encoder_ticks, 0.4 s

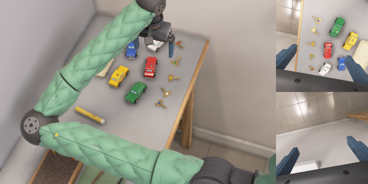R joints 89 17 -63 107 97 -115 91, 636 83 1049, 0 0 -100, 0 100 0, 110. L joints -30 87 60 124 106 -116 36, 479 558 1049, 0 0 -100, 0 100 0, 110. Torso joints 489. Camera -410 193 2146, 52 26 -81, 36 -93 -7
3059,2244,1327,3263,3147,737,3080,110,1712,3042,2728,3461,3250,730,2455,110,489

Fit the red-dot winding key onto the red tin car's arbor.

3059,2245,1326,3263,3147,736,3080,110,1706,3056,2715,3449,3245,749,2479,103,489
